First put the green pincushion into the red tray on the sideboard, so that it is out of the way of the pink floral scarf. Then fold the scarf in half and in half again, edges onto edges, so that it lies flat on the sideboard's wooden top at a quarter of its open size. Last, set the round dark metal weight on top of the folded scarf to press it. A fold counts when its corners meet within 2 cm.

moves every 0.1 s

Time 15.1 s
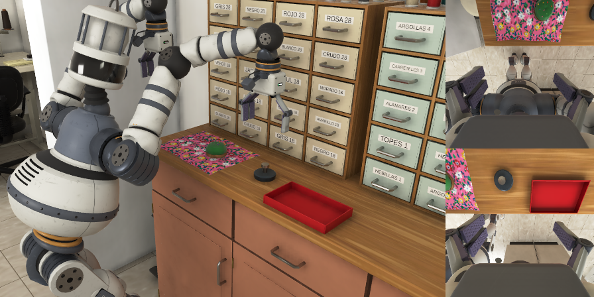C524 R530601517500600500569500428120e469564536 L453585570500600500569500428120e399556600

hold
R500501500
R501504499500501502500
R502510499499501506500e507499495
R503518498498502509500e511497490
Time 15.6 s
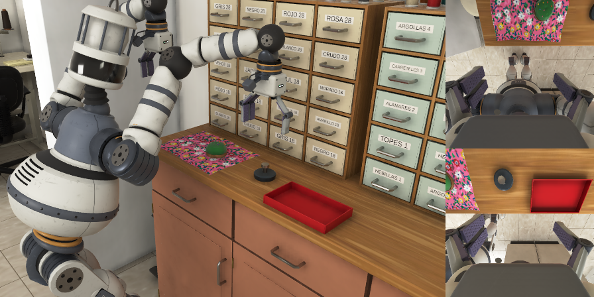C524 R531602516497600500568502427120e470564536 L453585571500600500569500428120e399556600

R503524499497502512500e515497487
R504528500496502514500e519498484
R504530502495501515500e522498481
R505532505495499515500e524499477
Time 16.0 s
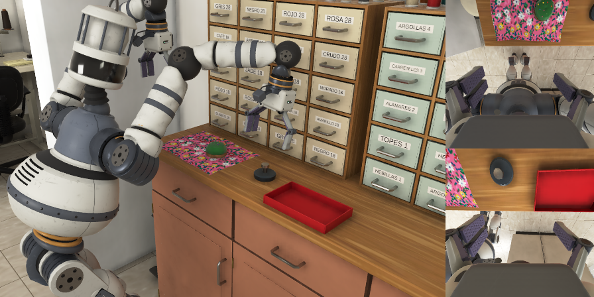C524 R532613516479598494566510425120e477563530 L453585570500600500569500428120e399556600

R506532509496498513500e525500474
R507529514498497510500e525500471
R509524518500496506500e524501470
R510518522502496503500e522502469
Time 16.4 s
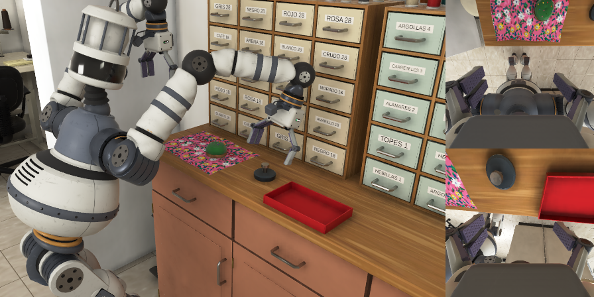C524 R534624521465593489566516427120e487564520 L453585570500600500569500428120e399556600

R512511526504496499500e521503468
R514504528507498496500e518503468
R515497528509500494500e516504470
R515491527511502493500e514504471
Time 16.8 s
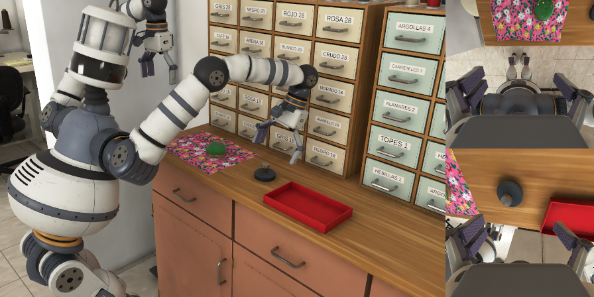C524 R539627531468595494569519430120e495565509 L453585571500600500569500428120e399556600

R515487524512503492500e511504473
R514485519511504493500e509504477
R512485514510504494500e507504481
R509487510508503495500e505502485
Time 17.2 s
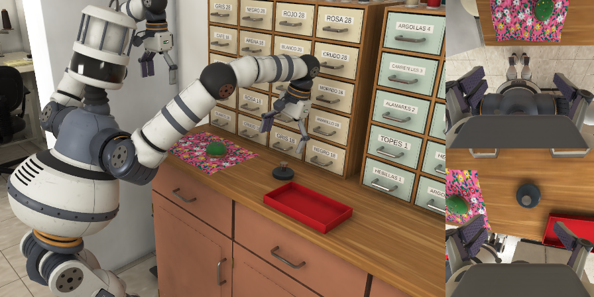C524 R545621539477597509568522430120e499567500 L453585570500600500569500428120e399556600

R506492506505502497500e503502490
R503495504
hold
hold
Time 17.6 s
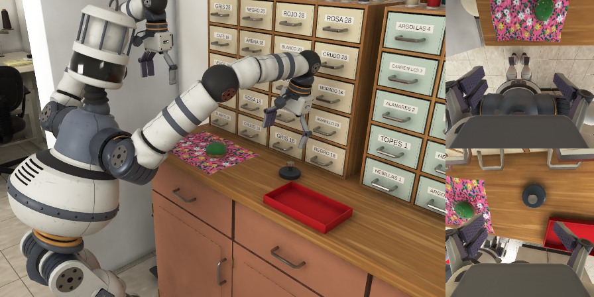C524 R546619541480597513567524430120e500568498 L453585570500600500569500428120e399556600

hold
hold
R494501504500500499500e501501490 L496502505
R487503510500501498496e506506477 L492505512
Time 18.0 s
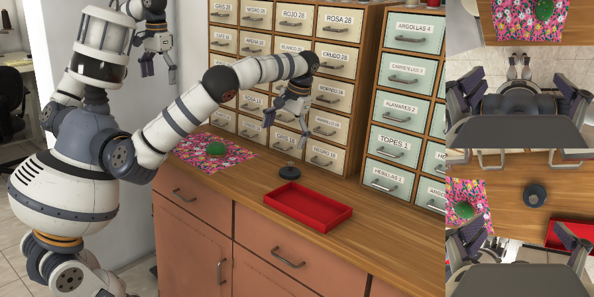C524 R545619542480597513567523430120e501568497 L452585572500600500569500428120e399556601

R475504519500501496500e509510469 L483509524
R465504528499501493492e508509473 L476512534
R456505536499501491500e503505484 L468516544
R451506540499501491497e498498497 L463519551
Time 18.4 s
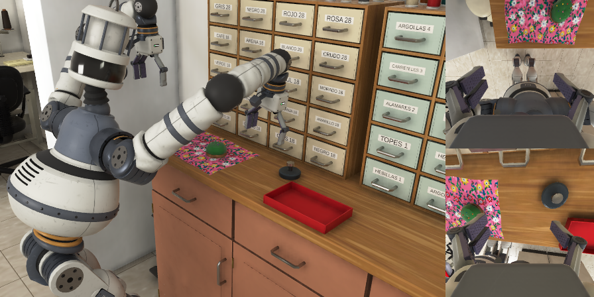C524 R531621553491599512568515428110e503570488 L442590585501600500569499428120e389559612

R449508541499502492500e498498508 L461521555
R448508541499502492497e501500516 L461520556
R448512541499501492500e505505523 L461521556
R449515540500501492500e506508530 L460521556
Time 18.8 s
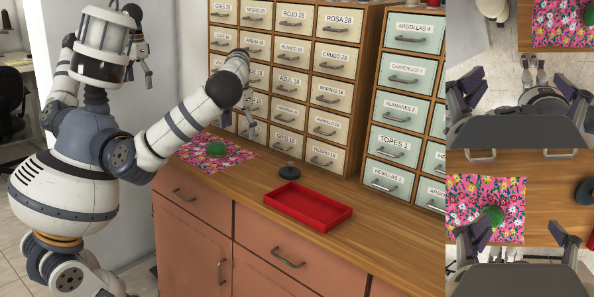C524 R511625568503599510568505426106e503570493 L427599606501600499569499428120e371569626

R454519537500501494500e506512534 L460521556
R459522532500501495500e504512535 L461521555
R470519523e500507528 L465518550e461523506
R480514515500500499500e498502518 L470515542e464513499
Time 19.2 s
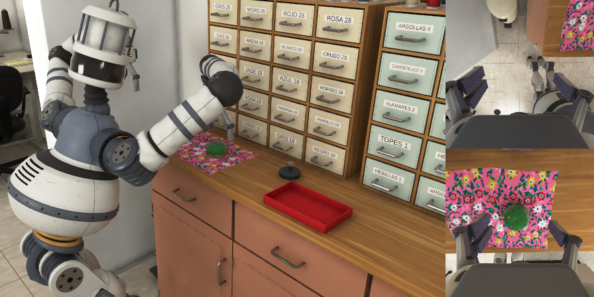C524 R497631579511599510567500426106e503573506 L412606626501600499569499428120e355581633

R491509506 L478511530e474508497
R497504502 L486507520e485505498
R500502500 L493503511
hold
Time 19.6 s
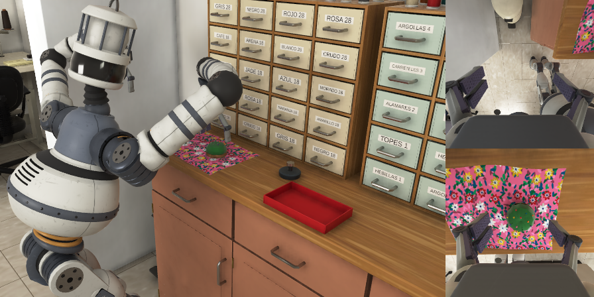C524 R495633580510599510567500426106e503574508 L407609633500600499569499428120e347584632

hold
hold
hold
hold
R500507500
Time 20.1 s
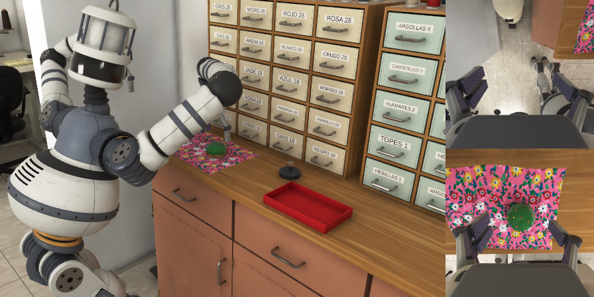C524 R495633580510599510567501426106e503574508 L407609633500600500569500428120e347584632

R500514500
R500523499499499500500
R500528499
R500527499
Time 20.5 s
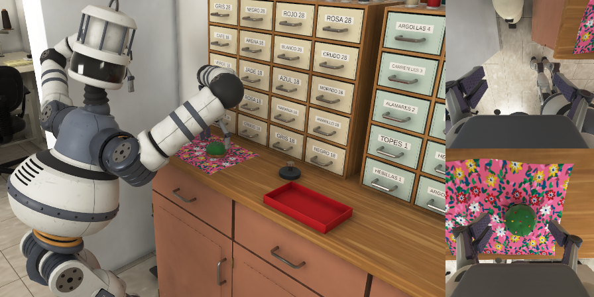C524 R495641580510599509567500426106e504576509 L407609633500600500569500428120e347584632

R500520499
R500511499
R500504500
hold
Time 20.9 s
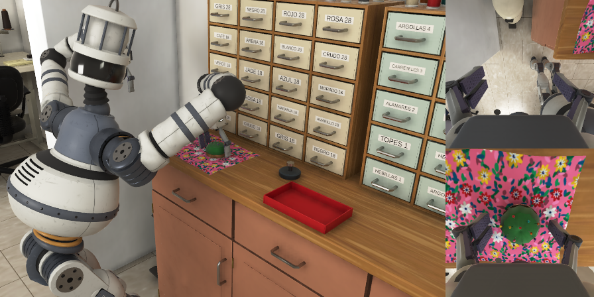C524 R495646580510599509567500426106e505577510 L407609633500600500569500428120e347584632

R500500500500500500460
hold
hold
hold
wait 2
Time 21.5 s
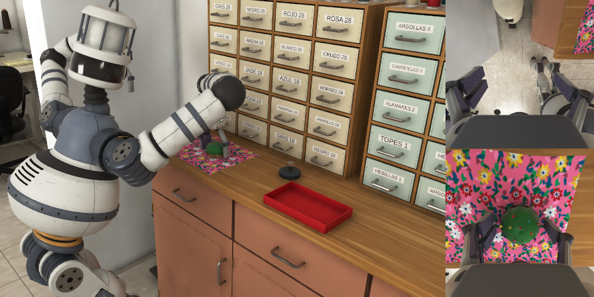C524 R495646580510599509567500426080e505577510 L407609633500600500569500428120e347584632

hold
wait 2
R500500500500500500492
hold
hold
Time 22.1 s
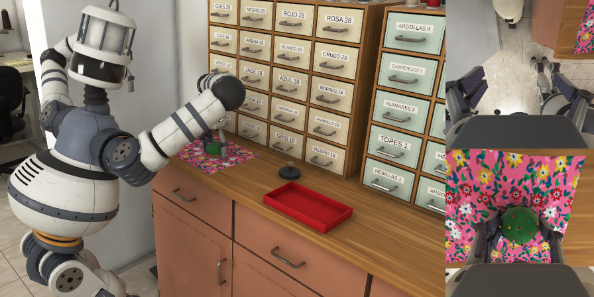C524 R495646579510599509567500426070e505577510 L407609633500600500569500428120e347584632

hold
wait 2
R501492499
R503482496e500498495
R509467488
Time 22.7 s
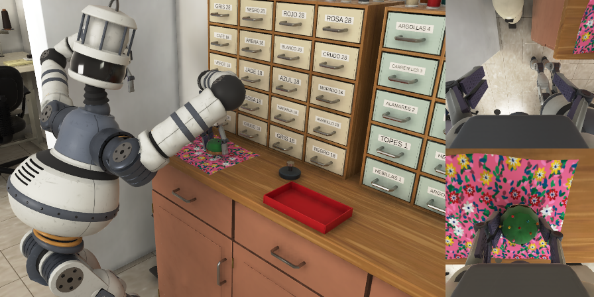C524 R496642579510599509567500426070e505576508 L407609633500600500569500428120e347584632

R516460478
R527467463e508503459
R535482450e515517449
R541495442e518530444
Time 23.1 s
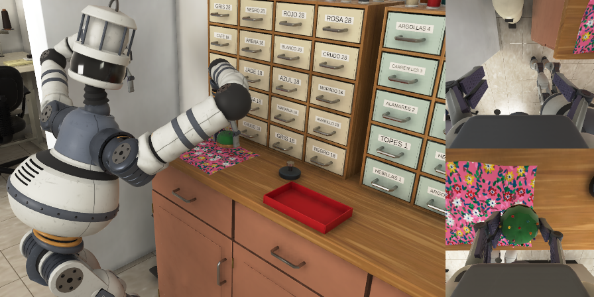C524 R507631564510599511568501426070e508578494 L407609633500600500569500428120e347584632

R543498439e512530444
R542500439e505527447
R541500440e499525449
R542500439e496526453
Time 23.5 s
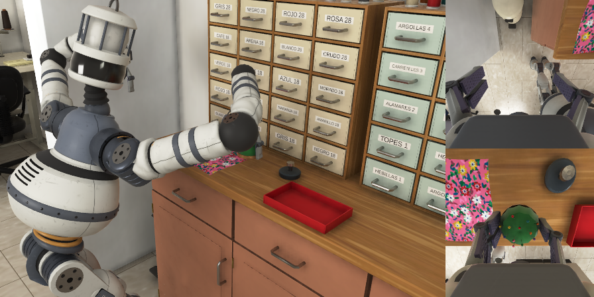C524 R523631541510599511568501426070e511589472 L407609633500600500569500428120e347584632

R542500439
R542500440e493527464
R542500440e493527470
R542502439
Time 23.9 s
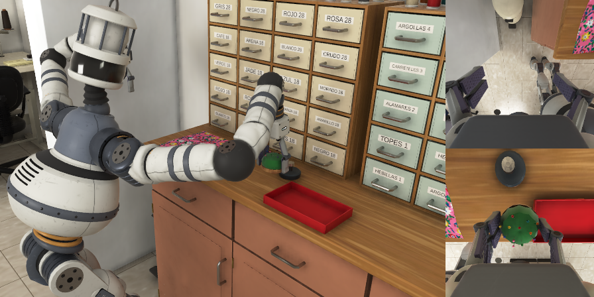C524 R540630519509599511568502426070e509599458 L407609633500600500569500428120e347584632

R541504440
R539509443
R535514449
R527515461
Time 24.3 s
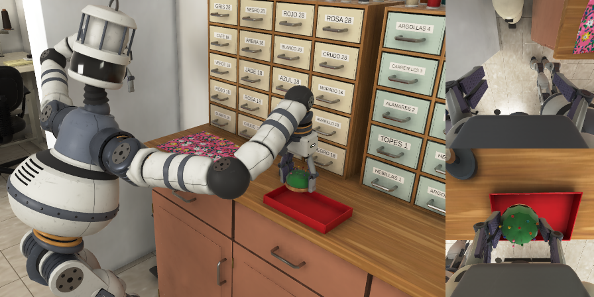C524 R554634498509599510568501426070e506606450 L407609633500600500569500428120e347584632

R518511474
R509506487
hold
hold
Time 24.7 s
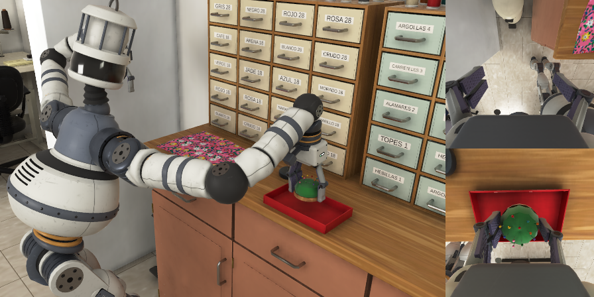C524 R558636493510599509567500426070e505608448 L407609633500600500569500428120e347584632

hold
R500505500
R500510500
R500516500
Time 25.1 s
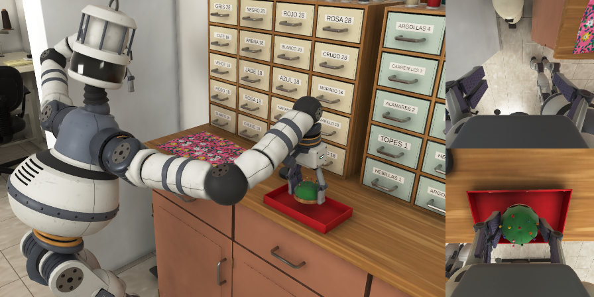C524 R558639494510599509567500426070e505608448 L407609633500600500569500428120e347584632

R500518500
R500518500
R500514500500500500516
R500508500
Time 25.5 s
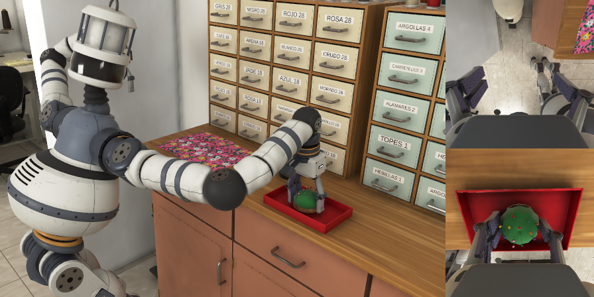C524 R558645494510599509567500426070e504611447 L407609633500600500569500428120e347584632

R500503500501501500500
hold
hold
hold
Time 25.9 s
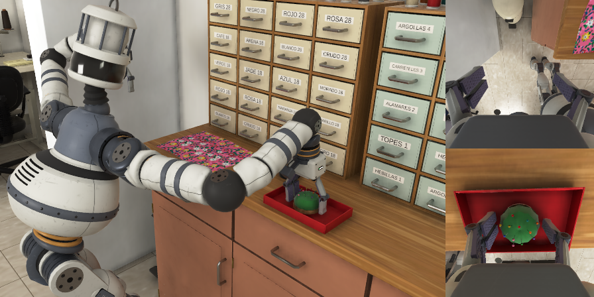C524 R558645494510599510567500425086e504611446 L407609633500600500569500428120e347584632

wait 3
R500492500
R499482501
R496466505
R491457512499500500500e508485513
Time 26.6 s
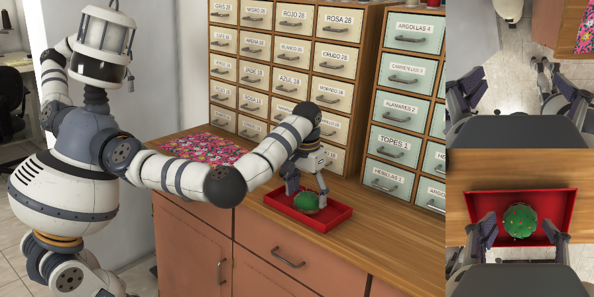C524 R557639494510599510567501425087e505609448 L407609633500600500569500428120e347584632

R479465529
R466482547498500502500
R459494557498500502500
R457498560498500503497
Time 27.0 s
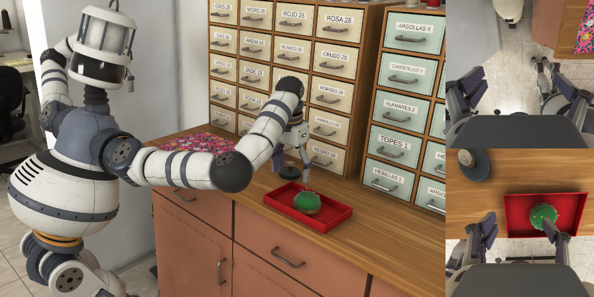C524 R546629509510599508567499425086e508603454 L407609633500600500569500428120e347584632

R457500560499499503500
R457501560499499503500
R456501560499500503500e511480539
R456501560499500503496e510481544
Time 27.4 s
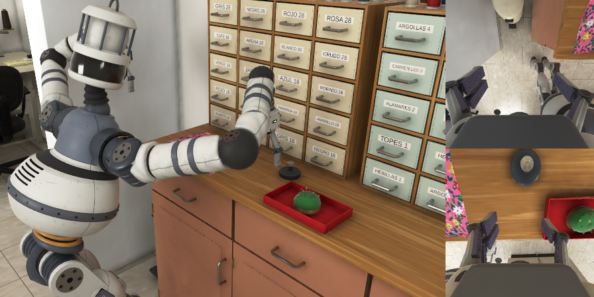C524 R530629531508600504567498426083e512595466 L407609633500600500569500428120e347584632

R456501560499500503500
R457501560499499503500
R456501560500500503500
R456503561500500503500e497485558
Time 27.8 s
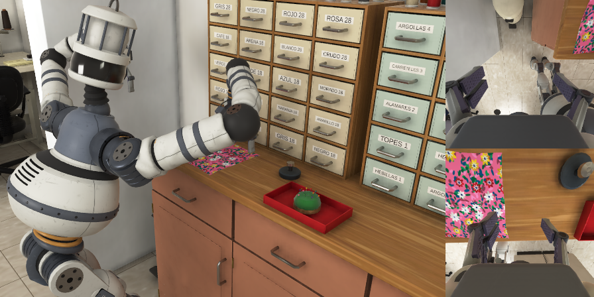C524 R513629554505600502567498426082e513586487 L407609633500600500569500428120e347584632

R457507559500500503500e494490560
R457512559499499503497e490494561
R458519557e487499559
R461524554500500502500
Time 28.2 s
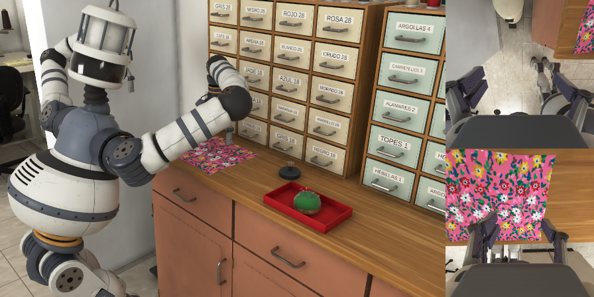C524 R496633575502600499567498426082e509583510 L407609633500600500569500428120e347584632

R468529545
R477531532
R487529518
R494524508
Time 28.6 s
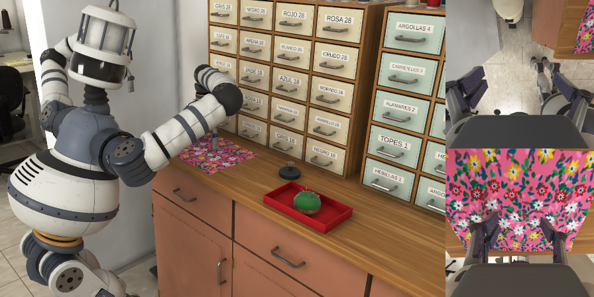C524 R486644589501600499567498426079e504586524 L407609633500600500569500428120e347584632

R499515502501500501500
hold
hold
hold
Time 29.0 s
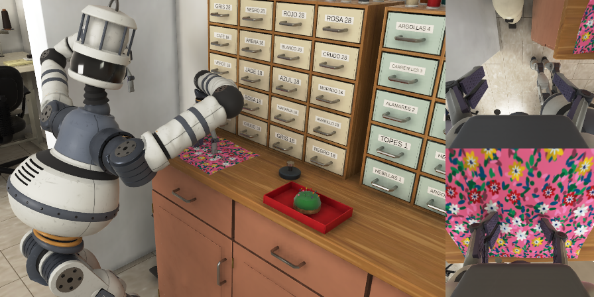C524 R486647589500600499567499426079e505587525 L407609633500600500569500428120e347584632

hold
R500501500
R501503501
R501504501
hold
R501504500
hold
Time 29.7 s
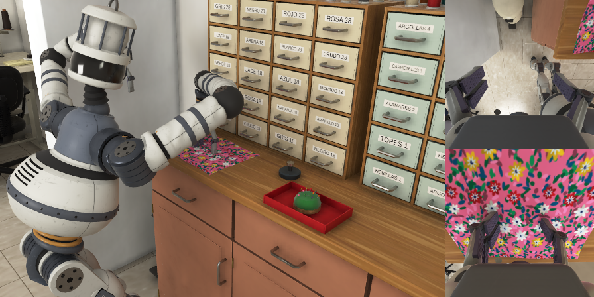C524 R486648589500600500567500426080e505587524 L407609633500600500569500428120e347584632

hold
R503504498
R507503493
R511503488
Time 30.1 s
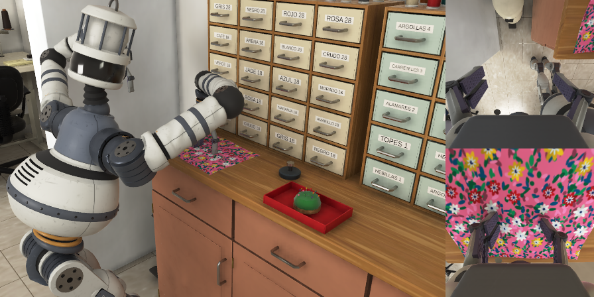C524 R487648588500600500567500426080e505587523 L407609633500600500569500428120e347584632

R513503486
R513503486
R513503486
R511503489499500499490
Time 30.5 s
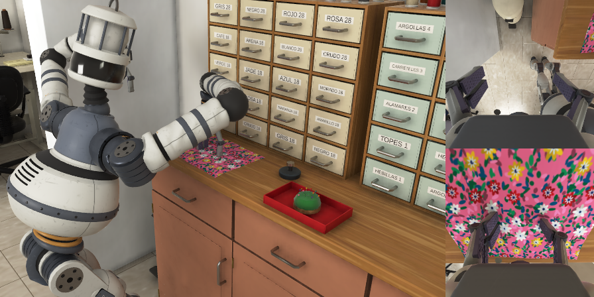C524 R492648584500600500567500426079e508587518 L407609633500600500569500428120e347584632

R506502493
R502502497499500499490
R501502499
hold
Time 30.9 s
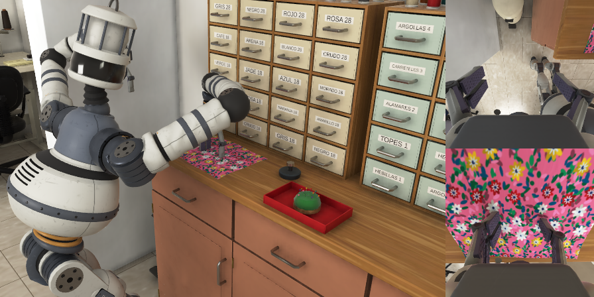C524 R493647582500600500567500426070e509587516 L407609633500600500569500428120e347584632

R501503500499500500490
R501503500499500500490
R501503500500500500490
hold
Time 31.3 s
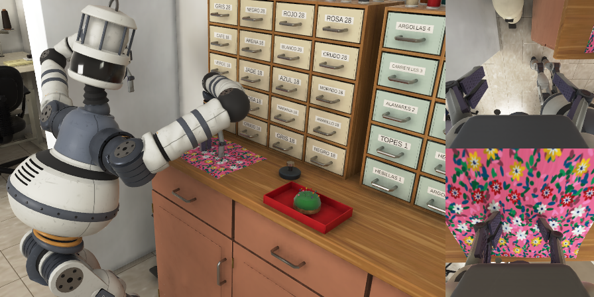C524 R493647582500600500567500426070e509587516 L407609633500600500569500428120e347584632

hold
R500504500499500500490
R500505500499500500490
R500504500500500500490
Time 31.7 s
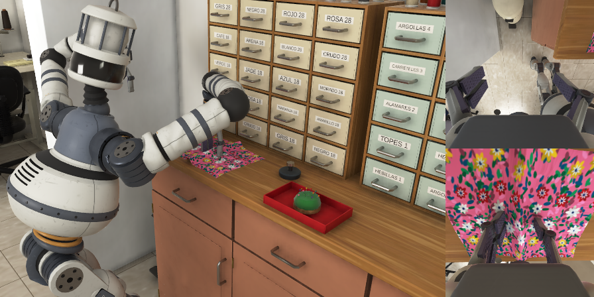C524 R493647582500600500567500426052e508587516 L407609633500600500569500428120e347584632

R501504499500500500490
hold
hold
R500504500
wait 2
R500500500
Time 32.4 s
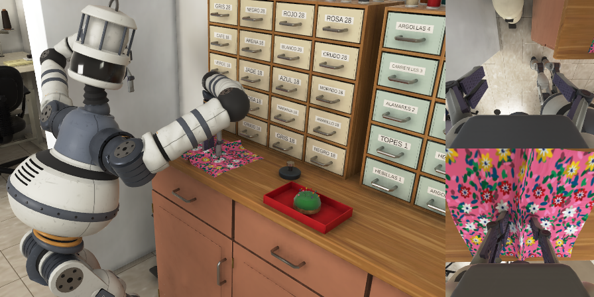C524 R493646582500600500567500426042e508587516 L407609633500600500569500428120e347584632

R500497500499499500490
R500496500500499500490
R500497500500500500460
hold
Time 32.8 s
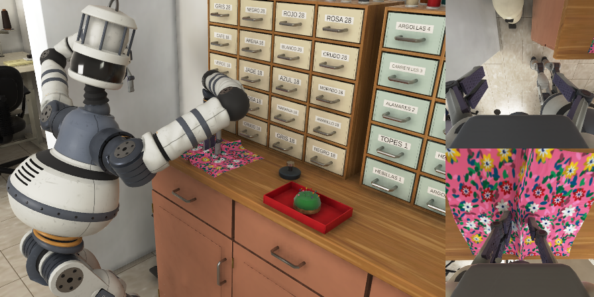C524 R493645582500600500567500426022e508586516 L407609633500600500569500428120e347584632

hold
hold
hold
hold
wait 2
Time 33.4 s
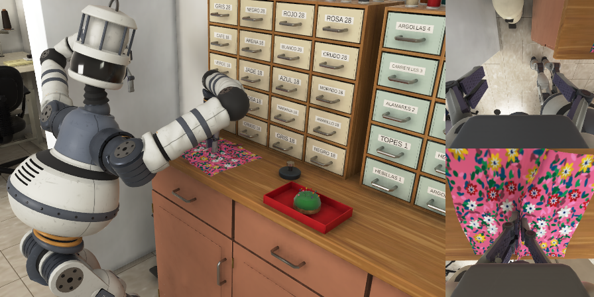C524 R493645582500600500567500426002e508586516 L407609633500600500569500428120e347584632

R501493499
R502485497
R505477495
R507475492
